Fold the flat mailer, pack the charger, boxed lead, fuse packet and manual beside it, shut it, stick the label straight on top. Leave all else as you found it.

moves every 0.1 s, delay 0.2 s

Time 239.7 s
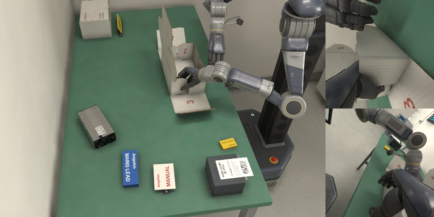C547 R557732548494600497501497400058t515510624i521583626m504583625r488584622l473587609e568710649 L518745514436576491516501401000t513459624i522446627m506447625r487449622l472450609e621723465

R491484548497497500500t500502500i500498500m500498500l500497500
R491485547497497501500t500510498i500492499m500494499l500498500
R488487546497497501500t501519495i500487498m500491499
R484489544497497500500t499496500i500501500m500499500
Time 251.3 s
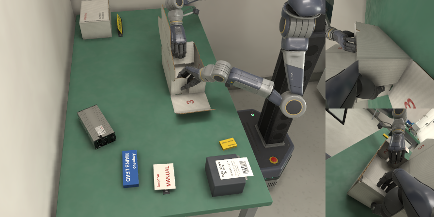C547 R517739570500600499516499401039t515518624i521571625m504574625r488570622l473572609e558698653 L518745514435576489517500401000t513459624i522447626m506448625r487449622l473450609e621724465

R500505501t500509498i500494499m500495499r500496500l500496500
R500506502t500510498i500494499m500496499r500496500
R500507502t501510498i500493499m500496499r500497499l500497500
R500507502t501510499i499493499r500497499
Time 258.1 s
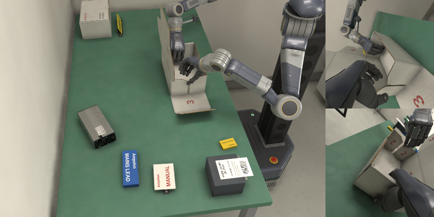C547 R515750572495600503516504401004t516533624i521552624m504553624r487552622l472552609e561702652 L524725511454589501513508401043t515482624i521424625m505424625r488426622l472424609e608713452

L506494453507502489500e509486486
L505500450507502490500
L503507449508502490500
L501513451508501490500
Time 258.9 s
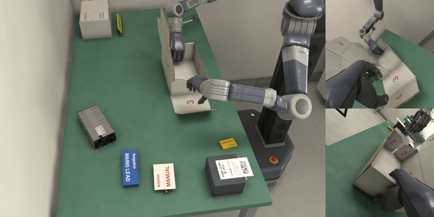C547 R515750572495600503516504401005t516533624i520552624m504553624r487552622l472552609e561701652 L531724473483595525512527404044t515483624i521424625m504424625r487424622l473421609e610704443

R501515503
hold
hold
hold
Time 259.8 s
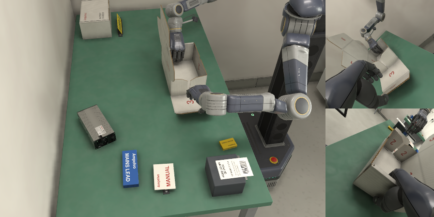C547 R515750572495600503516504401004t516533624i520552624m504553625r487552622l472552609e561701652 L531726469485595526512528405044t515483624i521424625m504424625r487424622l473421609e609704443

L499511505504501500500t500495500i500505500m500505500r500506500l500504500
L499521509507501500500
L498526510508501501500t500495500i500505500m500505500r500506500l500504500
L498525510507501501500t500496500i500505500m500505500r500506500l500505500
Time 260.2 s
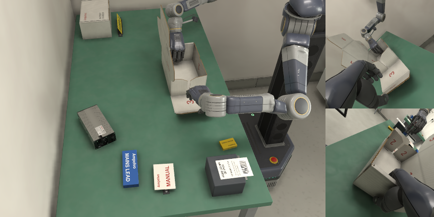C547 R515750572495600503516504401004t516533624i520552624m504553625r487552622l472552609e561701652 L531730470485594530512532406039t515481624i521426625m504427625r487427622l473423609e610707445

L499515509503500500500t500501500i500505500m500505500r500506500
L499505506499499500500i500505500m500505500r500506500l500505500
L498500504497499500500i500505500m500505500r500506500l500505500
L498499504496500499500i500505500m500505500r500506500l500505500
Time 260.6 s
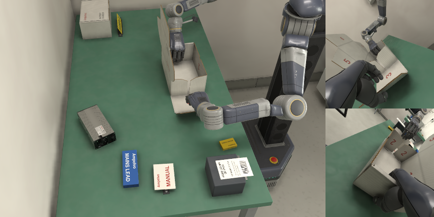C547 R515750572495600504516504401004t516533624i520552624m504553625r487552622l472552609e561701652 L531738474484591537511539409030t515478624i521433625m504433625r487434622l473428609e610711449

L499499504496500499500i500505500m500505500r500506499l500505500
L499498504497500499500i500505500m500505500r500506499l500505500e501496497
L498498503497500499500i500505500m500505500r500506500l500505500
L498499503497500500500i500505500m500505500r500505500l500505500
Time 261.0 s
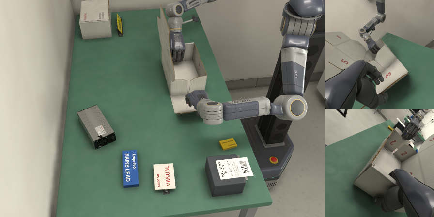C547 R515750572495600504516504401004t516533624i520552624m504553625r487552622l472552609e561701652 L531737476485593532512534407026t514480624i521438625m504439625r487442622l473434609e610710448

L499499504497500500500i500505500m500505500r500505500l500506500
L499499504497499499500i500505500m500505500l500506500
L498499504497499499500i500506500m500505500l500506500
L498499504497500499500t501494499i500502499m500501499l500505500
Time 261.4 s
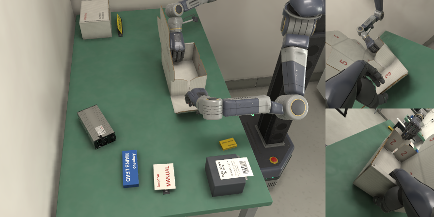C547 R515750572495600504516504401004t516533624i520552624m504553625r487552622l472552609e561701652 L530736477485595528512530405020t515480624i521444626m504445626r487448622l473441609e610709448

L498499504497500499500t501487499i499504498m500502499
L498497505496500499500t501482497i499506497m500503498r500503500l500505500
L498488510494499499500t501482496i499507497m500504498
L497479515491499499500
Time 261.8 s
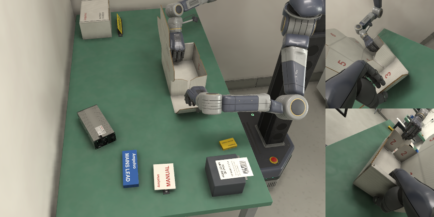C547 R515750572495600504516504401004t516533624i520552624m504553625r487552622l472552609e561701652 L530736478487596523513525404009t515473624i521449624m504448625r487449621l473447609e610708447

L496475517490499499500t501490497i500507498m500504499r500502500l500502500
L496475519490499498500t501490497i500508497e486483489
L496476521491499498500i500509497m500504499r501503499e483481489
L496478522491499498500t501488497i499509497m500504499r501504498
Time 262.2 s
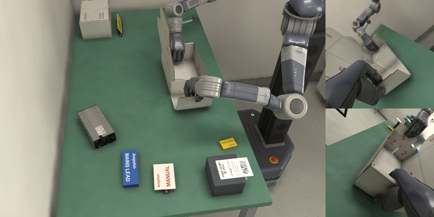C547 R515750572495600503516504401004t516533624i520552625m504553625r487553622l472552609e561701652 L529727484488599510515512402000t515466622i521452624m504451624r487452622l472451610e605703443

L495481523491499499500m500504499
L495482525491499499500t502486496m500504499r501503499
L495484527492499499500i498509496m500505498
L495487528492499499500
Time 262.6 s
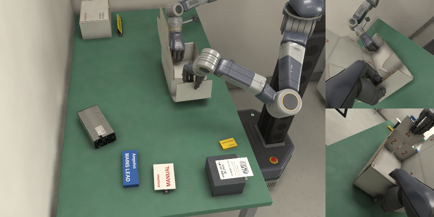C547 R515750572495600503516504401004t516533624i520552625m504553625r487552622l472552609e561701652 L528718493490599495516497401000t515467623i521453624m504452625r487453622l472451610e595695441

L494490529492499499500e470479504
L494492530491499498500
L494494531491499498500
L494496531492499499500
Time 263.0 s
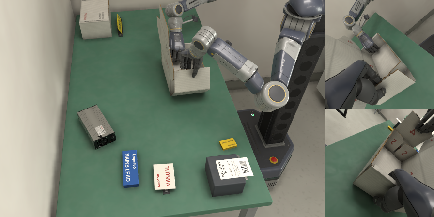C547 R515750572495600503516504401004t516533624i520552625m504553625r487552622l472552609e561701652 L526712505493598482517484403000t515467623i519454624m503453625r487452622l472450610e581686443

L494499531492499499500
L495501529493498499500
L496501518496499500500
L498500506
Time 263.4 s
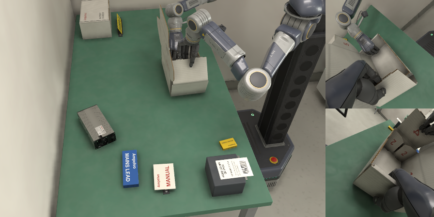C547 R515750572495600504516504401004t516533624i520552625m504553625r487552622l472552609e561701652 L524711518495595469518470406000t515467623i519454624m503453625r487452622l472450610e567680451

Li501507497l501503499
hold
hold
hold
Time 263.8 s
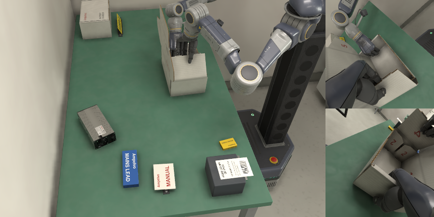C547 R515750572495600504517505401004t516533624i520552625m504553625r487552622l472552609e560701652 L523710520495594467518468407000t515467623i520454624m503453625r487452622l472450610e566679452

L500500501500499500500t501492498i500503499m501503499r500501499l500501499
L500496500t499500500i499500500m500499500r500500501l499500500
L500479495504500501500t500501500i500499500m500498500r500498500l500498500e504493493
L501463487508501501500t500503500i500497500m499497500r500497500l500497500e509489487
L504470473509500500500t500503500i500496500m500496500r500496499l500496500
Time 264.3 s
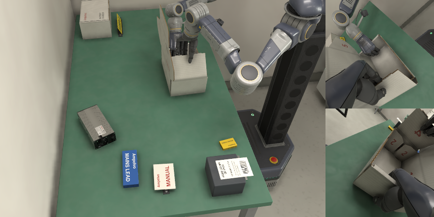C547 R515750573496600504517504401004t516533624i520552625m504553624r487552622l472552609e561701652 L523707520495595469518470406001t514469624i520453624m503452625r487451623l472449610e566678451

L507487460510500499500t500507500i501483502m499488500r501492500l500489500
L509500451510501498500t501514500i500475501m500479500r500478500l500480500
L509505448510501498500t501521500i500469500m500472500r500473500l500474500e541521482
L509507448510500498500t501525500i500470499m501472500r500472499l499475500e539517486
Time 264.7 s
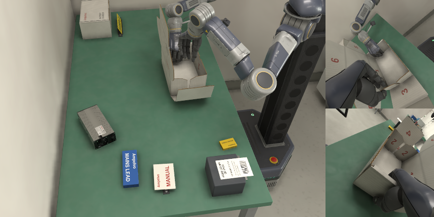C547 R515750572496600504517505402004t516533624i520552624m504553624r487552622l472552609e560701652 L526699504495599484517485403020t514476624i521442626m502441625r488442623l472438610e579681442

L509507448509500497500t500523500i500474500m501480501r500474499l500476497e535514489
L509510449509501497500t500513500m501484500r500484499l501485496e532506490
L508513450508501498500t500504500i500492500r500490499l501492497e531500490
L507521454506500499500t500498500r500497500e526505495
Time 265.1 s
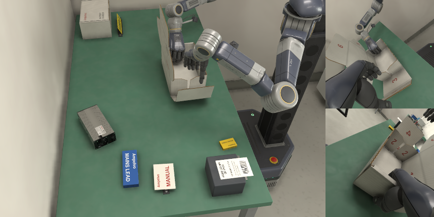C547 R515750572496600505517505402004t516533624i520552624m504553624r487552622l472552609e560701652 L531702481499600500516500401078t515503624i521408625m503411626r487408622l472408608e596688437

L506529459505500500500t500497500e521512500
L505536465504500500500e516514503
L504539473503500500500e512515505
L501544487e508517508
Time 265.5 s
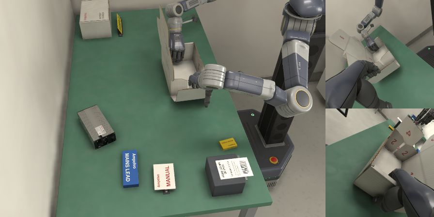C547 R515750572496600505517505402004t516533624i520552624m504553624r487552622l472552609e560701652 L534714462499600509516509402080t515501624i521406625m504406625r487405622l472406607e605692436

L499545502500500500500e506519510
L496526519e502515509
L494504531e497508506
L493490539e494504504
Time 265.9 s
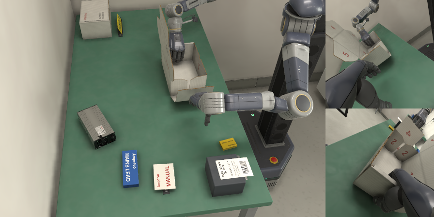C547 R515750572496600505517505402004t516533624i520552624m504553624r487552622l472552609e560701652 L534731462499599511516511402079t515501624i521406625m504406625r487405622l472406607e608699440

L493485541e491503503
L492485541e488501503
L492487540e487500503
L493489539499500500500m500499500
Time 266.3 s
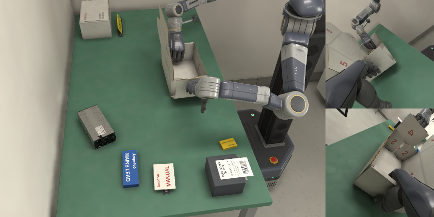C547 R515750572496600505517505402004t516533624i520552624m504553624r487552622l472552609e560701652 L531725479499599510516510402079t515501624i521406625m504406625r487405622l472406607e604700442

L494492537
L494495535499500500500
L494498533499500500500
L494500532498500499500i501498500
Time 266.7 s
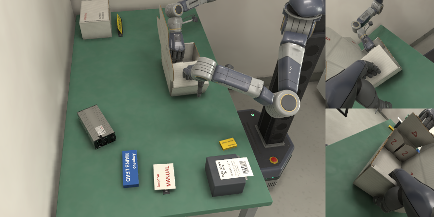C547 R515750572496600505517505402004t516533624i520552624m504553624r487552622l472552609e560701652 L529721495499600509516509402079t515501624i520407625m504406625r487405622l472406607e597700444

L494502532
L494504531
L495505529
L497504518
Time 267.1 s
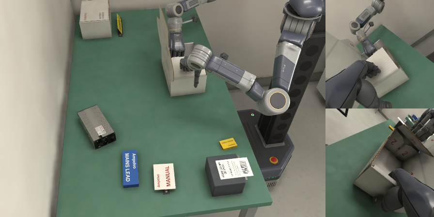C547 R515750572495600505517506402004t516533624i520552624m504553624r487552622l472552609e560701652 L527722509500600507516507402080t515501624i521405626m504406625r487405622l472406607e590701447

hold
L499501501i500501500
hold
L499501501501500500500t500495500i500504500m500504500r500503500l500504502
L499505501507500502500t500494500i500505500m500505500r500504500l500505502
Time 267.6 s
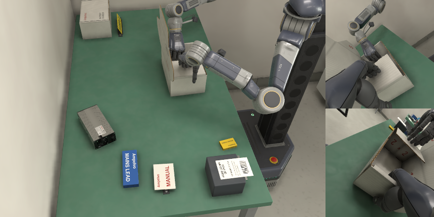C547 R515750572495600505517506402004t516533624i520552624m504553624r487552622l472552609e560701652 L526723513499600507516507402080t515501624i521406626m504406625r487405622l472406607e588702449

L498509502514500503500t500494500m500505500r500504500
L498511505517500502500t500495500i500505500m500505500r500504500l500506501
L498511508515500502500t500495500i500505500m500505500r500504500
L497508511508500501500t500495500m500505500r500504500l500504500
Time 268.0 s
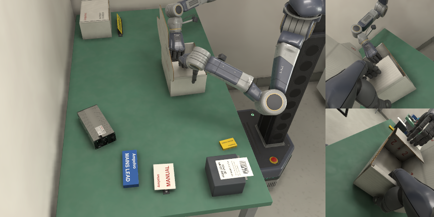C547 R515750572495600505517506402004t516533624i520552624m504553624r487552622l472552609e560701652 L526725515496598522516522404069t515495624i521410625m504411625r488409622l472410609e595709452

L497506514t500495500i500505500m500505500r500504500l500503500
L498507511496500499500t500495500i500505500m500505500r500505500l500504500
L499508504493500499500t499500500i500505500m500505501r500505500l500504500
L499510502491500499500t500499500i500505500m500504501r500505500l500503500
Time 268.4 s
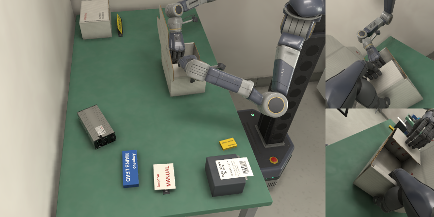C547 R515750572496600505517506402004t516533624i520552624m504553624r488552622l472552609e560701652 L525728519495595531515532406059t515491624i521416625m504418625r488414622l473416610e595712455

L499510502490500498500i500505500m500505500r500505500l500503500
L499509501491500498500i500505500m500499500r500505500l500504500
L499509501491500498500i500505500m500497500r500505500e492491495
L500508500491500499500t500499500i500501500m501500500r500506500l500504500
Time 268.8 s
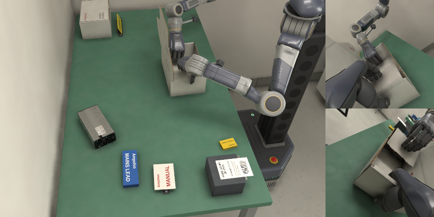C547 R515750572496600505517506402004t516533624i520552624m504553624r487552622l472552609e560701652 L525732519497598518516519403054t515491624i521423626m504422625r488420622l473421610e592710454

L499508499491500499500t500491500i500503500m500504500r500506500l500504500
L499508500492500499500
L499508500493500499500t500492500i500504500m500504500r500503500l500503500
L500507499496500499500t500493499i500505499m500504499r500504500l500503500
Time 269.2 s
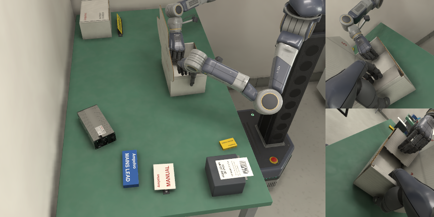C547 R515750572495600505517506402004t516533624i520552624m504553624r487552622l472552609e560701652 L525735519499600505516505401048t515487624i521426625m504423625r488427622l473426609e589707453

L500506499t501493499i500506499m500504499r500504500l500504500
L500506498t501491499i500506499m500505499r500504500l500504500
L500506498t501491499i500506499r500503500
L499506499t501490499i499506499m500504500r500503500l500503500
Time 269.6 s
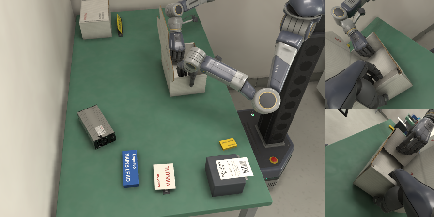C547 R515750572495600505517506402004t516533624i520552624m504553624r487552622l472552609e560701652 L525738518500600500516500401037t515482624i521430625m504428624r488432622l473429609e589707453

L499506499t500490499i499506499m500504500r500503500l500503500
L500507499t500489498i500506499r500503500
L500508498t500488498i500507499m500504500r500503499l500503500
L499508498t501487498i500508499m500504500r500503499
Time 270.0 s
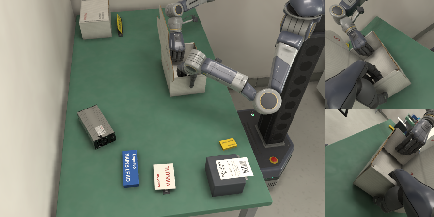C547 R515750572495600505517506402004t516533624i520552624m504553624r487552622l472552609e560701652 L525740517500600501516501401028t515477624i521434624m504433624r488435622l473433610e590707453

L499509499t501487497i500509498m500504499r500503499l499503500
L500510499t501486497i500509498m500504499l499503500
L500510498t501485496i500508498m500504499l500503500
L499509499t501485496i499508498r500501500
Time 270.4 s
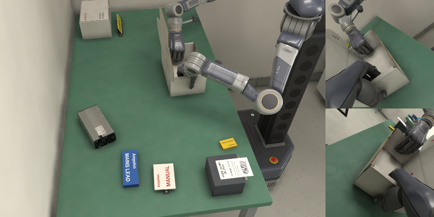C547 R515750572496600505517506402004t515533624i520552624m504553624r487552622l472552609e560701652 L526742516500600501516501401019t515472623i521439624m504437624r488438621l473436610e591708453

L499507499t501485496i499509498m500504500l500502500
L500506499t501485496i499509498r500501500
L500506498t502484495i500510497m500504499r500501500l500502500
L499506498t502483495i500511497m500505499r500502500l500503500
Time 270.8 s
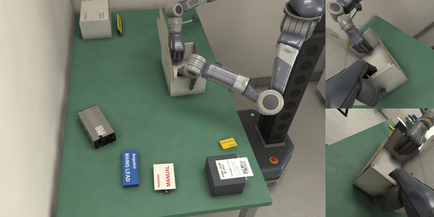C547 R515750572496600505517506402004t515533624i520552624m504553624r487552622l472552609e560701652 L526743514500600501516501401011t515467622i521442624m504440624r488439621l473439610e592709453

L499505498t502483495i500512496m500506498
L500505499i499513496m500506498l500503500
L500505499t502483494i499514495m500507497r500502500
Lt502482493i499515494m501508497l500503500
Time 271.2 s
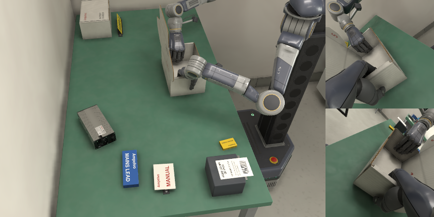C547 R515750572496600505517506402004t515533624i520552624m504553624r487552622l472552609e560701652 L526743513500600501516501401004t515462621i521444624m504443624r488441621l473442610e593709453

L499505499t502481493i499516494m501509497r500502499l500503499
Lt503479492i498517493m501509496r500503499
Lt503478491i498518493m500510496l501503499
Lt503477490i498518492m500510495
Lt503476489
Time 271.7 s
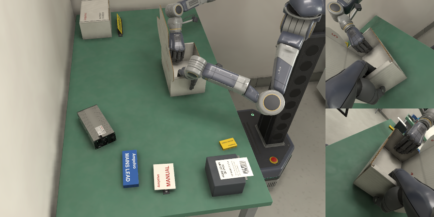C547 R515750572496600505517506402004t515533624i520552624m504553624r487552622l472552609e560701652 L526743513500600501516501401003t515462622i522444625m504444624r487443621l472444609e593709453

L500507498t502474489i496516493
L499513498t503478491i500514494
L499519497t503484494i502512495m501507496r500501500
L499524497t503486495i501510496m501503499
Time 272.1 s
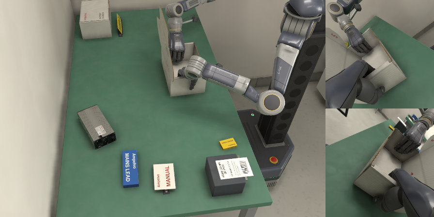C547 R515750572496600505517506402004t515533624i520552624m504553624r487552622l472552609e560701652 L526743513500600501516501401003t514463622i519445625m504444624r487443620l472444609e593709453

L499524496t502488496i501508497l501501500
Lt502490497i500507498m500502500
L499512497t501492498
L499515497t501493498i499507498m500502500
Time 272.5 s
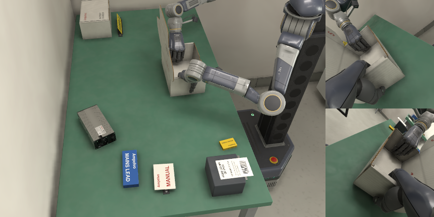C547 R515750572496600505517506402004t515533624i520552624m504553624r487552622l472552609e560701652 L526747513499600501515501401004t515463622i521444625m504444624r487443621l473444610e594711454

L499517496t501493498i499506498
L500517496t501493498
L500518496t501494498
L500519496r501500500
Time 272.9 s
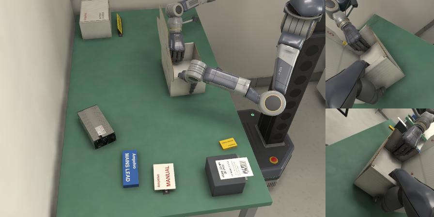C547 R515750572496600505517506402004t515533624i520552624m504553624r487552622l472552609e559701652 L526748513498600501516501401005t515464623i521444625m504444625r487443621l473444610e594711454

L500519496i500505498
hold
hold
Lt500494499r499499500
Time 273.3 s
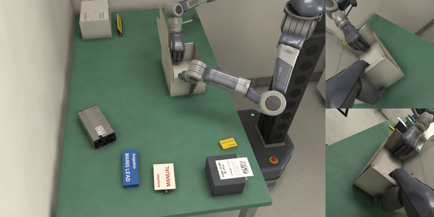C547 R515750572496600505517506402004t515533624i520552624m504553624r487552622l472552609e559701652 L526749514498600500516501401005t516464623i521445625m504444624r488443621l473445610e595711455

hold
hold
hold
Rt501515495i500494498m500497499r500498499l501500500 L500517496t500495499i499504499l500501500
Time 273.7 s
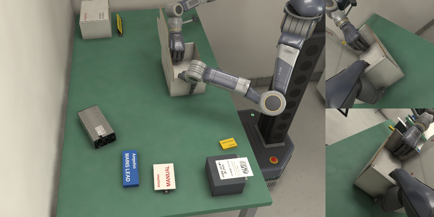C547 R515750572496600505517506402004t515533624i520552625m504553624r487552622l472552609e559701652 L526749514498600500516501401006t515465623i521445625m504444624r487442621l472445610e595711455

R501513503t500504499i500498500m500499500r500499500l501500500 L500515496t500498500i500501500m500501500l500501500
R501508503t500499500i500501500m500501500r500501500l500501500 L500510495t500501500i500499500m500499500r500499500l500499500
R501501503t500498500i500502500m500502500r500502500l500502500 L500504495t500502500i500498500m500497500r500497500l500498500
R500495503t500497500i500503500m500503500r500503500l500502500 L500498496t500504500i500497500m500496500r500496500l501497500
R500489502t500496500i500505500m500505500r500505500l500505500 L500492496t500505500i500495500m500495500r500494500l500496500
R501481501t500489500i500516499m500512499r500517499l501519500 L501486498501499499500t500514500i500484499m500486500r500486501l500481499
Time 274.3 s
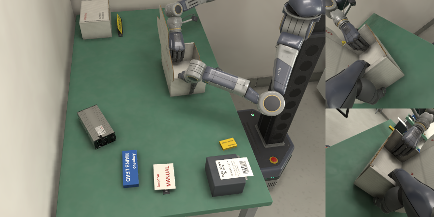C547 R515749573498600506517506402010t515531624i521556625m504556625r487555622l471554609e559700652 L526748513499600499515499401011t515467623i521441625m504441625r487440621l472443610e594711454

R502474501t500482500i500523499m500523499r501526498l502529499 L502481499t500521501i500473499m500481501r500479501l501473499
R503467501t500487500i500520500m500519500r501520499l500521500e492485504 L503472500t500527501i500471500m500476501r500474501l502467497
R503459501i500510501l501512500e489480505 L503462501t500529501i500473501m500474501r501478501l499473495
R506455501e490480505 L503458501t500522499i500481500m500474500r500474499l499480493
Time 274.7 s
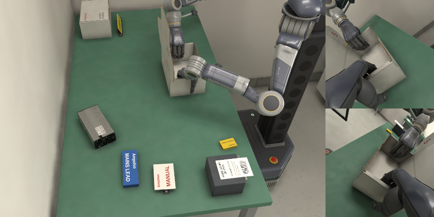C547 R515738573500600505516505401045t515516624i521577625m504576625r488578621l472579609e557696653 L526740512500600500516500401053t515487625i521416625m504422626r487419622l473415609e592708452

R509456502l501501500e493481505 L504458500t500516498m500480499r500482499
R511464505500505500500e500486508 L508461497500498500500i500493498r500489499
R511473509500510500500e507491512 L512466491500495500500
R510483513499514500500 L512480480500489500500r500499500
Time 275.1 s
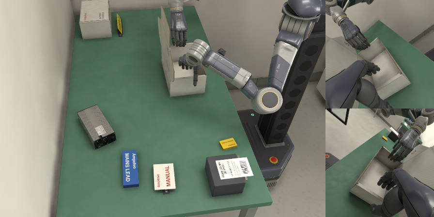C547 R518719574500600505513505401050t515514624i521579626m504579625r488580621l472582609e555688657 L528721512500600500517500402096t515511623i521397625m504395625r487394622l472396602e588701448

R509490515499517500500 L511494470500485500500e528503490
R508493515499518500500 L510501465500483500500e533506491
R508493515500518500500 L509502464500482500500e533507495
R508493516500519500500 L509501465500482499500e531507497
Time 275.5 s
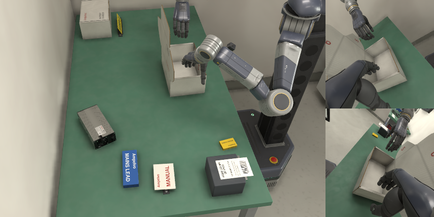C547 R522713581501600504489504401050t515514624i521579626m504579625r488580621l473582609e563688664 L532716500500600500537500407096t515512623i522394624m504394625r487393622l472396602e599701444

R507493517499519500500 L510501465500482499500
R507494516499518500500 L509501465499482500500
R508493516500518501500 L508501466499482500500
R508493516500518501500 L504501468500482500500
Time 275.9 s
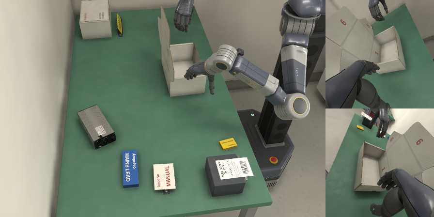C547 R525710588502600502461503408050t515514624i521579626m504579625r488580621l473582609e573689669 L536716484500600500562500421096t515512623i522394624m504394625r487393622l472396602e612705444

R508493516499519500500 L498500471500482500500
R508493516499519500500e520497508 L490500477500482500500e504497498
R507493516500518500500 L482500481499482500500
R507493516500518500500 L474501485499483500500
